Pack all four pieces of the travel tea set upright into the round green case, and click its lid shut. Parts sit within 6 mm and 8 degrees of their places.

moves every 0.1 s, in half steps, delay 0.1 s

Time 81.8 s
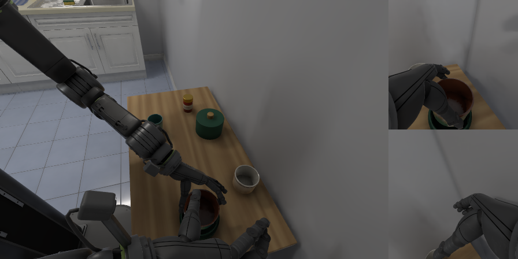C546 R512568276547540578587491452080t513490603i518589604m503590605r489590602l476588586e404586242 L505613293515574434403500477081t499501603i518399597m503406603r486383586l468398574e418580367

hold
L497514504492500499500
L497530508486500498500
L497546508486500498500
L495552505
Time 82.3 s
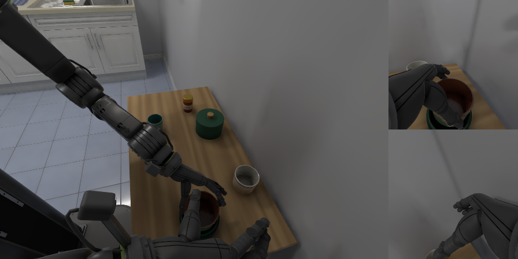C546 R512568276547540578587491452080t513490603i518589604m503590605r489590602l476588586e404586242 L505617294516570430402500478081t499501603i518399597m503406603r486383586l468398573e417580367

L496548501
L496536501
L498520502
L498508502
hold
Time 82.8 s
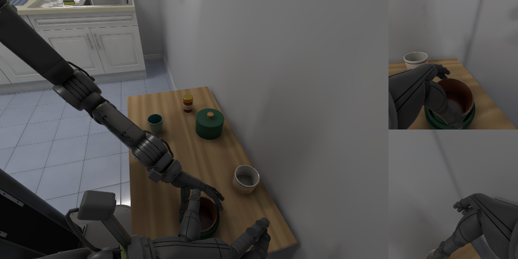C546 R512568276547540578587491452080t513490603i518589604m503590605r489590602l476588586e404586242 L505624294516568429402500478081t499501603i518399597m503406603r486383586l468398573e416581366

hold
L498500500t500490502m500511502l499498498
L498502500t500497501m500504501l500499499
Lt500501500m500499500
Lt499501499i500498499m500499499r500499498
Lt498501499i500497498m500498499r500498497l499499499
Lt498502498i500496497m500498498r500497496l499498498
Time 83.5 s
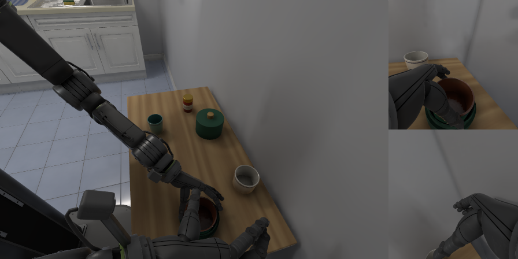C546 R512568276547540578587490452080t513490603i518589604m503590605r489590602l476588586e404586242 L505625294516569429402500478081t500503603i518399597m503404603r486383586l468397572e416581365

Lt503511496i500495496m500492494r501498497l501498497
L498496500t508518494i500498498m500491493r502504503l504498498
L500484500t511519493r502508506l505499498
L502470502t509513494r502510508l504500500
L514462514502498500500t506507496r501508506l503501502
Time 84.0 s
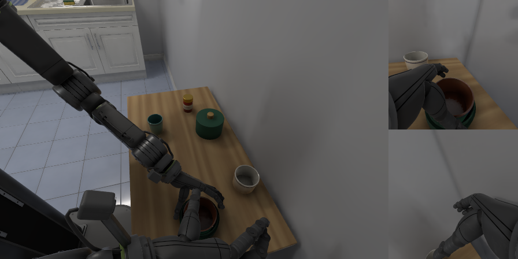C546 R512568276547540578587490452080t513490603i518589604m503590605r489590602l476588586e404586242 L505623294516568429402500478081t507521597i518395594m503395596r488386587l472395570e416581366

L532462527502494502500t504504498r501506504l502502503e527486520
L556466545506490503500l502503503e542480519
L574470558508486503500e551474512
L585474568510482504500e552472504
L590478573512478504500e555470498
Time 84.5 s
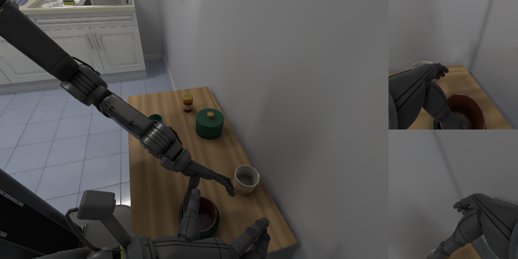C546 R512568276547540578587490452080t513490603i518589604m503590605r489590602l476588586e404586242 L513617300518571432404499473081t512526594i518395594m503395595r489394592l475398574e422578369

L592482573514476504500e558468491
L590486573514478504500
L587492568512480502500
L577498563510484502500
L559504550508488501500
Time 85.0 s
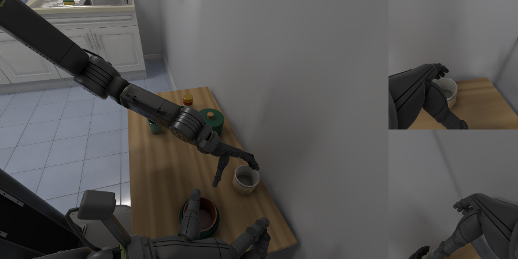C546 R512568276547540578587490452080t513490603i518589604m503590605r489590602l476588586e404586242 L533614316526577441409499459081t513526594i518395594m503395595r489394592l475398574e434571367

L539508534504492501500
L519508519
hold
hold
hold
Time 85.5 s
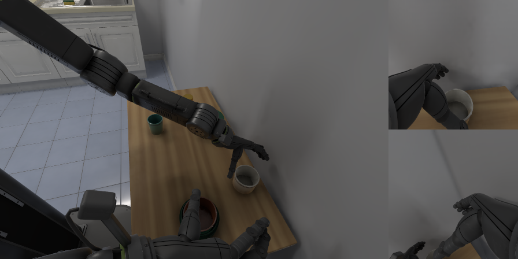C546 R512568276547540578587490452080t513490603i518589604m503590605r489590602l476588586e404586242 L542616323528578445411500454081t513526594i518395594m503395595r489394592l475398574e440567365

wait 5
Li499501501m500501500
Lt500497503i498505504m500513503r500507503l500501502
Lt501492506i497510507m500547498r500535506l501514511
Lt501487508i496514509m501561480r501566486l505549512
Lt500487507i497512507m502551468r502562466l507566489
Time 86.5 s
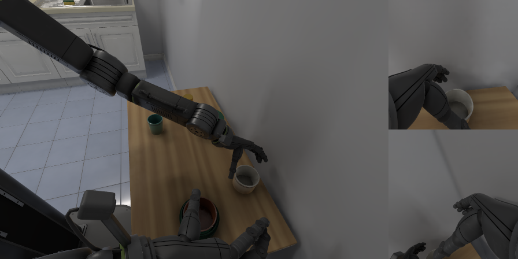C546 R512568276547540578587490452080t513490603i518589604m503590605r489590602l476588586e404586242 L542616323529579445411500454081t513522598i515401599m503425598r490415598l476406581e440567364

Lt500491504r501536459l505552466
Lr500510475l502522466
Lm501502494r501501490l501503481
Lm501501495r500500497
Lm500501496
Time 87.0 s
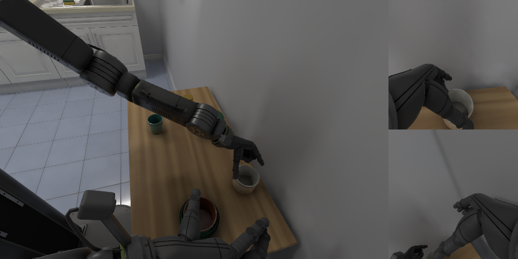C546 R512568276547540578587490452080t513490603i518589604m503590605r489590602l476588586e404586242 L542616323529579445411500454061t513511603i513412604m505463565r491466557l482467552e440567364

Lr500500499l500500499
Ll500500499
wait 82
L498500500t500498501i500501500
L498510502i499500500
L500522502502500500500
L500532502i500498499
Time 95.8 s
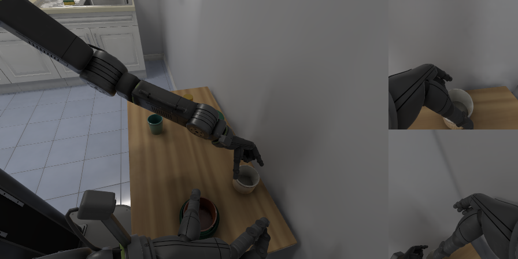C546 R512568276547540578587490452080t513490603i518589604m503590605r489590602l476588586e404586242 L542617323529579445411500453057t513509604i513414605m505464562r491466556l482467550e440567364

L500538502
L498534500
L498526500
L498514502
hold
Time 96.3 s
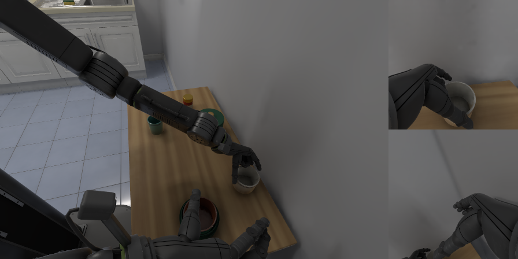C546 R512568276547540578587491452080t513490603i518589604m503590605r489590602l476588586e404586242 L542624323528579446411500454058t513508604i513413604m505464562r491466556l482467550e442566360

hold
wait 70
Lt500494500i500508501
Lt500493500i500509501
Li500508501
Lt500497500i500502500
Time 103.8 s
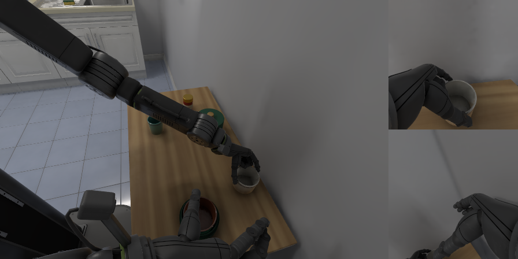C546 R512568276547540578587490452080t513490603i518589604m503590605r489590602l476588586e404586242 L542624323528579446411500454050t513504604i513419605m505464562r491466556l482467550e442566360

Lt500492501i500508501r500500499
Lt500483502i500516501m500500498r500500497l501500498
Lt501476501i501524500m500500497
Ll501500498
L498492500t501476499i502524499m500500497r500500498l501500498
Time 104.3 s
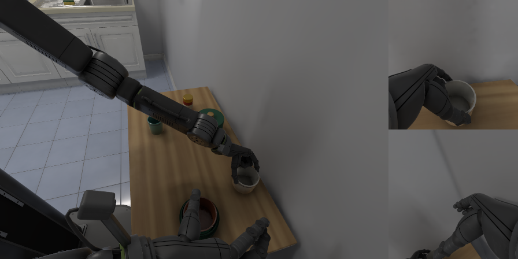C546 R512568276547540578587490452080t513490603i518589604m503590605r489590602l476588586e404586242 L542624323528579446411500454046t513501605i512421605m505464560r492466553l482467548e442566360

L494478497r500500498
L483462489500502500500m500500497r500500498l500500498
L460446473500506500500
L436438456500512500500t501476500m501500497r500500498l500500498e457528544
L415436438498518500500e453528543
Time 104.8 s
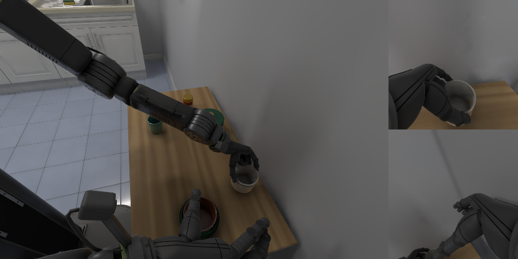C546 R512568276547540578587491452080t513490603i518589604m503590605r489590602l476588586e404586242 L539618320527579446411500455046t513501604i513422605m505463556r492466551l482467546e439568363

L402442428498522500500
L397450423498526500500i501523499m500499498r500499498l500499499
L395460421498526500500
L397472423498524500500
L406486431500520500500
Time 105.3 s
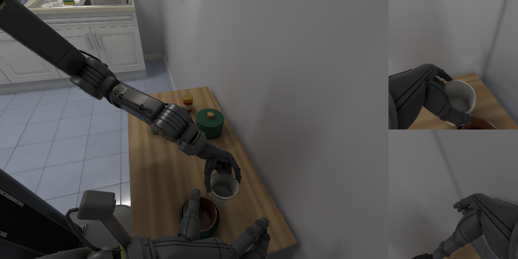C546 R512568276547540578587490452080t513490603i518589604m503590605r489590602l476588586e404586242 L516607304518579441404500471047t512502604i513422605m506462553r492466548l482466544e426575370

L427502446500514500500t502476500r500499499l500499499e472516498
L451512464
L474514482
L487508492
L494502497498502500500
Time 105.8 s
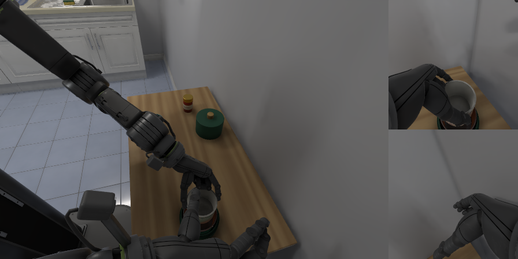C546 R512568276547540578587491452080t513490603i518589604m503590605r489590602l476588586e404586242 L506608296515579440403500477047t513502604i513422605m506462553r492465547l482465543e422578369

hold
hold
L498510500
L498524500
L498540500
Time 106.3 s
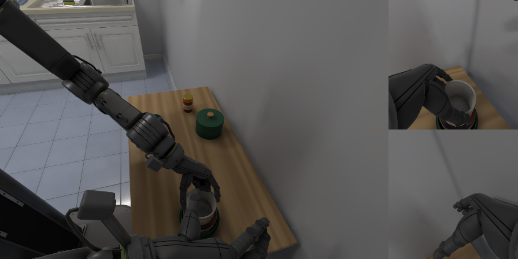C546 R512568276547540578587490452080t513490603i518589604m503590605r489590602l476588586e404586242 L506609296514578439403500478047t513502604i513422605m506462553r492465547l482465543e422578369

L498548500
L498552502t503475500i500523499r499499499
L498548502
L498538500
L498526500
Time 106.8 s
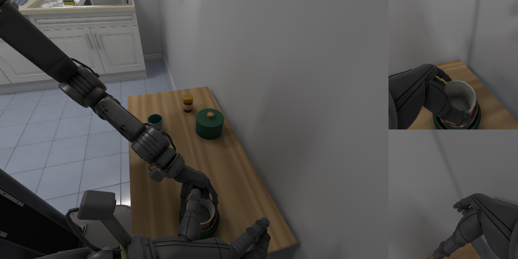C546 R512568276547540578587491452080t513490603i518589604m503590605r489590602l476588586e404586242 L506620296514578439403500478047t514502604i511422605m506462553r491464547l482465543e420579367

L498514502
L498506502t500475500
hold
hold
Lt499475500i503523500
hold
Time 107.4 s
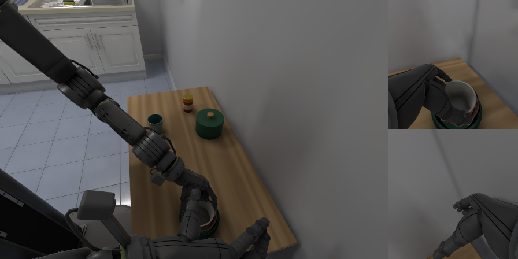C546 R512568276547540578587490452080t513490603i518589604m503590605r489590602l476588586e404586242 L506622296514578440403500478047t514502604i511422605m506462553r491464547l482465543e420579366

hold
L498500502
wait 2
L498502500t500488501i501512501
Lt499500500i499500500
Lt500501500i500499500
Lt500501500i500498500
Lt500502500
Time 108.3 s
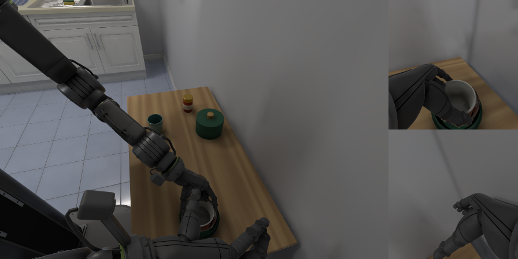C546 R512568276547540578587490452080t513490603i518589604m503590605r489590602l476588586e404586242 L506623296514578440403500478049t514503604i513420605m506462553r491464547l482465543e420579366

L498496500t500502500i500498500
L498484502t500507499i500492499m500501503r500501503l500500501
L495470509500498500500t500505499i500493499m500500505l501502504
L483464534500494500500t499503499m500500505r500502506l500501503e486500536
L466466562500488500500m500500505r500500504
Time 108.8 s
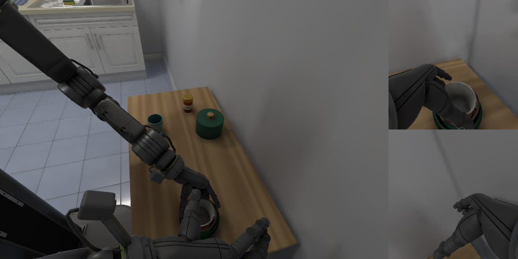C546 R512568276547540578587491452080t513490603i518589604m503590605r489590602l476588586e404586242 L506619298515579440403500476060t513510603i513411604m506463557r491466550l482467546e419580368

L452472590500482500500m500500504r500500502l501501503
L441476608500476500500m500500504r500500502
L437482620500470500500
L434484623500466500500r500500502l500500502e403498564
L434486625500462500500e400492559
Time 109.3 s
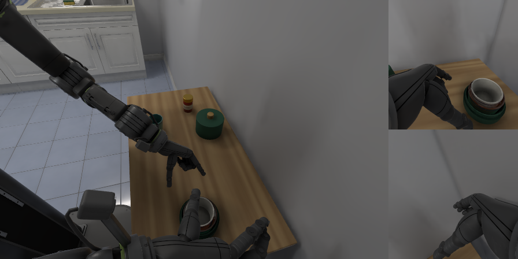C546 R512568276547540579587490452080t513490603i518589604m503590605r489590602l476588586e404586242 L496615317524579443408500462060t513509603i513411604m506463562r491466554l482468549e406581379

L432488625500460500500r500500501e399486553
L432490625500460500500e398482545
L432492623500458498500e401478539
L432494623500458498500e403474536
L432494625500460498500
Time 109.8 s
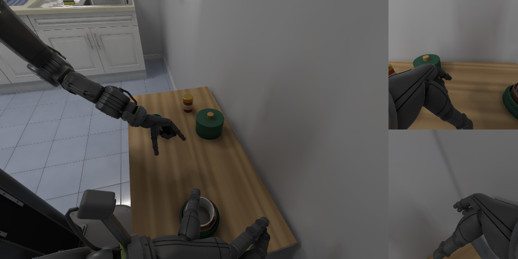C546 R512568276547540578587490452080t513490603i518589604m503590605r489590602l476588586e404586242 L481612346541578453424500435060t513509603i513411604m506463563r491466555l482467550e381577392

L434496625500462500500
L434498623500464500500
L437502618500468500500
L443504608500474500500e433452528
L452510588502480500500e450460523
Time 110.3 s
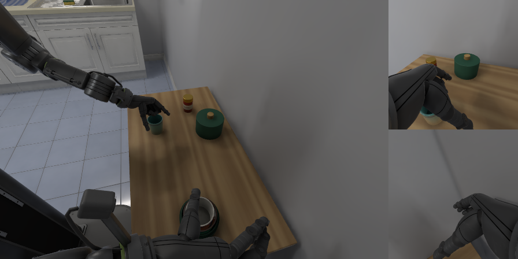C546 R512568276547540578587490452080t513490603i518589604m503590605r489590602l476588586e404586242 L468612372551578463442499419060t513509603i513411604m506463563r491466555l482467550e364568399

L466512565502486500500
L480510537
hold
hold
hold
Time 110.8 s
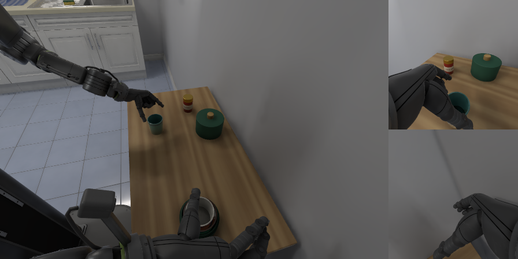C546 R512568276547540578587490452080t513490603i518589604m503590605r489590602l476588586e404586242 L464614381553578467447500415060t513509603i513411604m506463563r491466555l482467550e360564401

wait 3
L498498498
hold
hold
L496510497500500498500t500492501i500505501
L496522497
L496534497498500498500
L498538498t500497501i500503501
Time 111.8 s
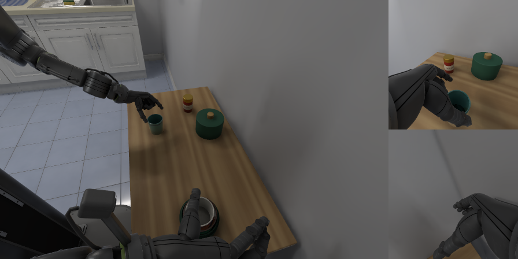C546 R512568276547540578587490452080t513490603i518589604m503590605r489590602l476588586e404586242 L464617381553578467447500415050t513502604i513416605m506463563r491466555l482467550e359566399

L498534500t500499500i500503500
L498526500
L498516500
Lt500501500
hold
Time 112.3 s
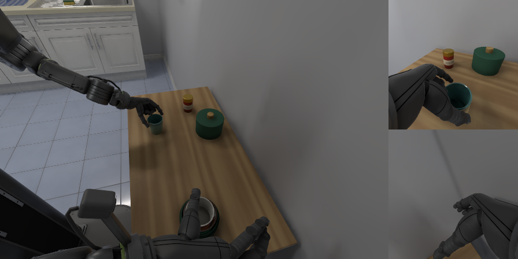C546 R512568276547540578587490452080t513490603i518589604m503590605r489590602l476588586e404586242 L464622381554577466447500415047t513501604i513419605m506463563r491466555l482467550e359568396

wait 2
Lt500494500i500506500
L498498498
Li500506500
Lt500495500i500506500
Lt500495500i500506500
Li500506500
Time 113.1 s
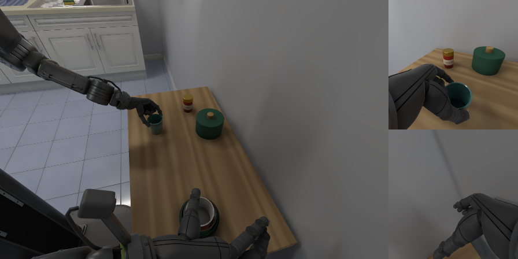C546 R512568276547540578587490452080t513490603i518589604m503590605r489590602l476588586e404586242 L464622381554577466447500415039t513496604i513426605m506463563r491466555l482467550e359568396

hold
Lt501488500i501513500m500500498r500500498l500500498
Lt501479499i501521498m500500497l501500498
Lt501478498i501522497r500500498
L498492498t501477497m500500497r500500498l501499498
L501480494i502522497m500500497r500500498e502494512
L510466477500504500500r500500498l500500498e512496514
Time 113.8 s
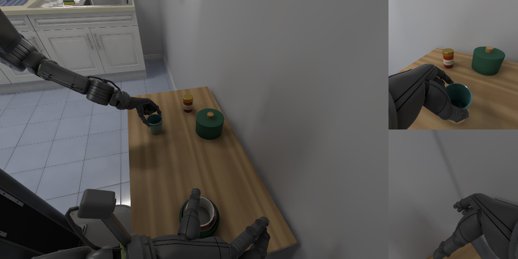C546 R512568276547540578587490452080t513490603i518589604m503590605r489590602l476588586e404586242 L464622381554577466447500415035t513494605i512429605m506463559r491466552l482467547e359567396

L524458449500510500500m500500497r500500498l500500498e527508508
L541458419500518500500e545520499
L551460397500524498500m500500498r500500498l500499498e560532491
L556462385500530498500m500500498r500499498e573534487
L559466382500534500500e581534484
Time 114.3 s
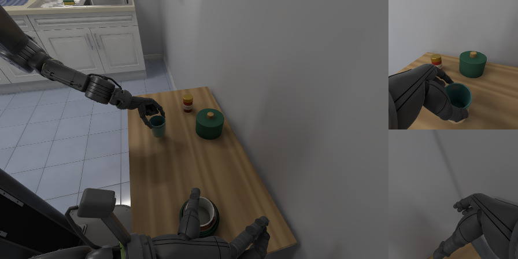C546 R512568276547540578587490452080t513490603i518589604m503590605r489590602l476588586e404586242 L471614366550577461439500421035t513494605i512429605m506463555r492466550l482466545e368572396

L561468380500536500500e590532484
L562472378500538500500m500499498r500499498l500499499e596528481
L562474378500540500500
L562474378500542500500
L562476378500542500500
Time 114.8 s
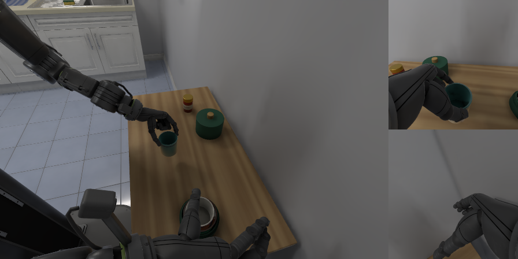C546 R512568276547540578587490452080t513490603i518589604m503590605r489590602l476588586e404586242 L483609343539578451422500438035t513494605i512429605m506462553r492464547l482465543e384577392

L562476376500540500500
L562478376498538500500e610504454
L564480376498536500500e609498450
L561484380498534498500e604494443
L558486386500528498500e595490436
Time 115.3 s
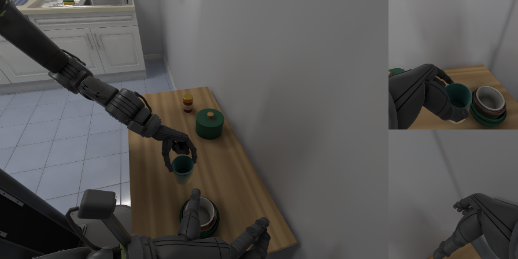C546 R512568276547540578587490452080t513490603i518589604m503590605r489590602l476588586e404586242 L496605317524578442408500462035t513494605i512429605m506462552r492464547l482465543e406579383

L548490400500522500500
L536496423500516500500
L524500449
hold
L504500490
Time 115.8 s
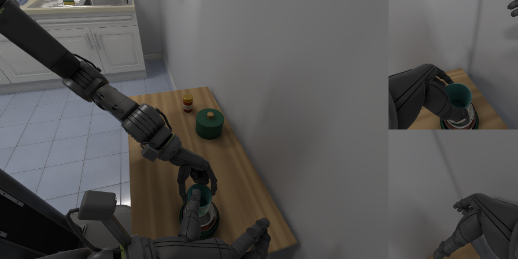C546 R512568276547540578587491452080t513490603i518589604m503590605r489590602l476588586e404586242 L506604296515578439403500477035t513494605i512429605m506462552r492464547l482465543e422578370

hold
hold
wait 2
L498498502
L497498504
hold
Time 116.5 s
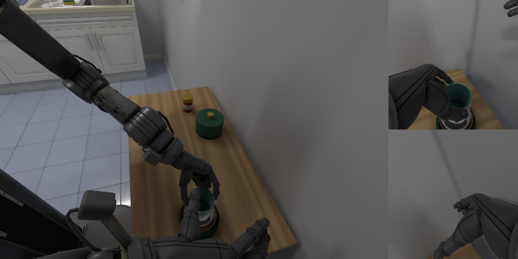C546 R512568276547540578587491452080t513490603i518589604m503590605r489590602l476588586e404586242 L506604296515578439403501477035t513494605i512429605m506462552r492464547l482465543e422578370

hold
hold
L500512500t500478497
L500528500
L500544500
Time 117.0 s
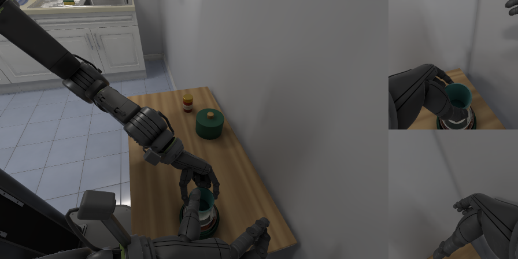C546 R512568276547540578587490452080t513490603i518589604m503590605r489590602l476588586e404586242 L506605296515578439403500477035t512494604i512429605m506462552r492464547l482465543e422578370

L498554502
L498558502
L496556501
L498544502
L498532500
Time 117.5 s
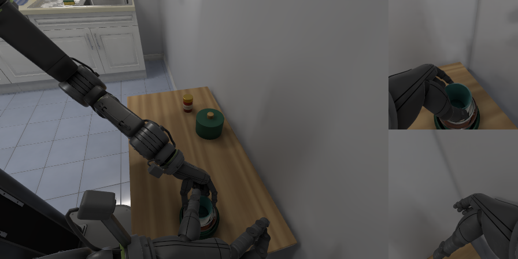C546 R512568276547540578587490452080t513490603i518589604m503590605r489590602l476588586e404586242 L506616296515578439403501477035t511494604i512429605m506462552r492464547l482465543e420579368

hold
hold
hold
L498500502
hold
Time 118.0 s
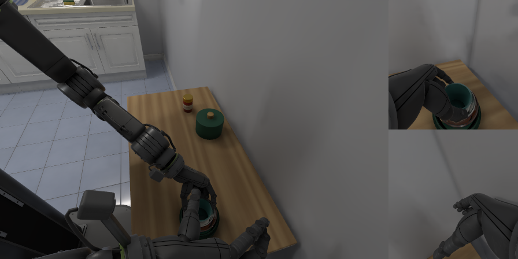C546 R512568276547540578587490452080t513490603i518589604m503590605r489590602l476588586e404586242 L506619296515578439403500477035t512494604i512429605m506462552r492464547l482465543e419579366

hold
L498502500t501489499i501512499
Lt499500500i500500501
Lt500501500i500499500
Lt499501500i500498500
Lt499502500i500498500
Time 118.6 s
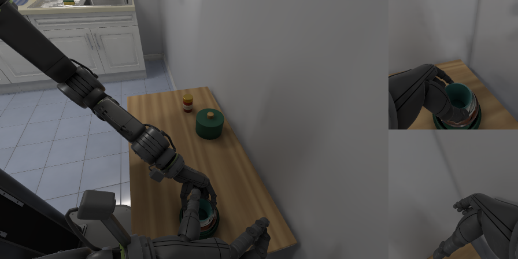C546 R512568276547540578587490452080t513490603i518589604m503590605r489590602l476588586e404586242 L506619296515578439403500477038t513495604i512427606m506462552r492464547l482465543e419579366

L498498502t499502500i500498500
L497482504t500507500i500493500m500501504r500500502l500501502
L496468510m500501505r500501503l501502503
L494464536500494500500r500502506l501502505e495496534
L492470567498488500500m500500505e480498552
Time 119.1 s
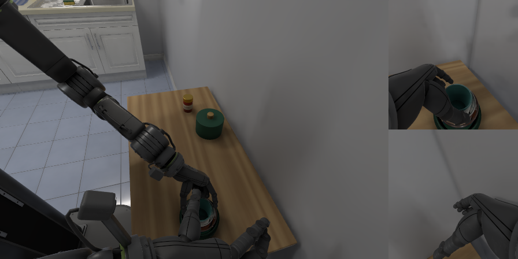C546 R512568276547540578587491452080t513490603i518589604m503590605r489590602l476588586e404586242 L506617297515578439403501477048t512502604i512420606m506463556r492465549l482466545e419579369

L486478601498480498500m500500505r500500503l500500503e460500565
L483482623498474498500r500500502e445502566
L481484635498468498500r500500502l500500502e436500563
L481486637496462497500m500500501e433500554
L480488639496458497500e432498546
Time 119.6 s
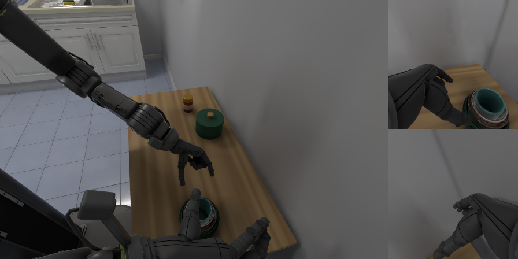C546 R512568276547540578587490452080t513490603i518589604m503590605r489590602l476588586e404586242 L504612320526577441408501461049t512503604i512419606m506463562r492466554l482467549e408579382

L480492639499456496500r500500501e433498538
L483492637499454496500
L483494637499454496500
L480494639496452497500
L480496639496452497500
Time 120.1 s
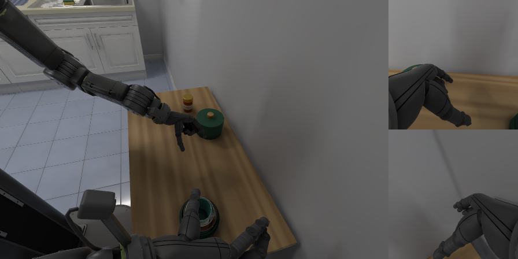C546 R512568276547540578587490452080t513490603i518589604m503590605r489590602l476588586e404586242 L501610349545575451425502434049t512503604i512419606m506463562r492466556l482467550e394579389

L481496637497450495500e456496509
L481498637499452496500
L483498637498452498500
L483500637498456498500
L483500637498458498500e482494511
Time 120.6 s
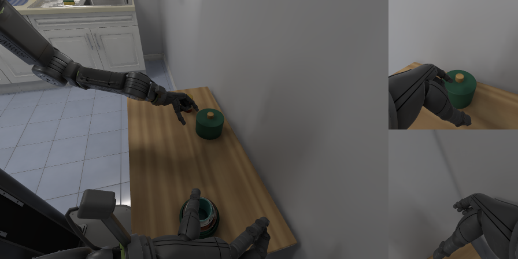C546 R512568276547540578587490452080t513490603i518589604m503590605r489590602l476588586e404586242 L499610376559573465449501414049t512503604i512419606m506463562r492466556l482467550e387578391

L483502637498460498500e487492516
L484504631498464498500e493490519
L485508621500470498500
L487510597500478498500
L489510571500486498500
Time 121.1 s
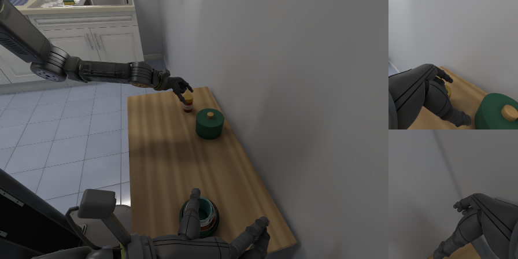C546 R512568276547540578587490452080t513490603i518589604m503590605r489590602l476588586e404586242 L496610405568571481474500404049t512503604i512419606m506463562r492466556l482467550e385576395

L494508540500492500500
L495504517
hold
L498498500
hold
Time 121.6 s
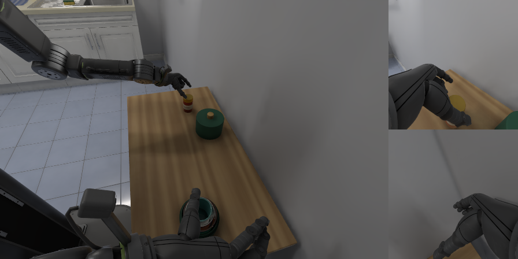C546 R512568276547540578587490452080t513490603i518589604m503590605r489590602l476588586e404586242 L495612414569571486480500402049t512503604i512419606m506463562r492466556l482467550e384575396

hold
hold
hold
L499498496
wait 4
L500510500t500494500i500504500
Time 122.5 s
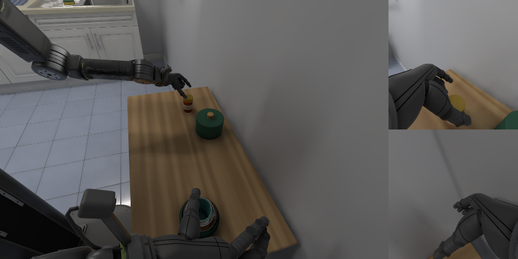C546 R512568276547540578587490452080t513490603i518589604m503590605r489590602l476588586e404586242 L495612414569571486480500402049t512503604i512419606m506463562r492466556l482467550e385575395

L500522500
L498532500
L498536500t500495500i500503500
L498534500500498500500t500497500i500503500
L498526498t500499500i500499500
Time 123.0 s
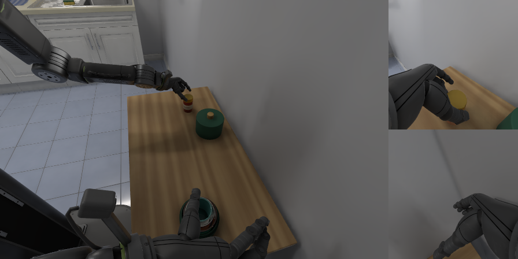C546 R512568276547540578587490452080t513490603i518589604m503590605r489590602l476588586e404586242 L495618414569571486480500402039t512495604i512425606m506463562r492466556l482467550e386577393

L498516498t500494500i500505500r500500499l500500499
Lt500499500i500501500r499500500l501500500
Lt500495500i500504500r500500499
Lt500502500i500500499r500500501
hold
Li500499500
Lt500495500i500505500
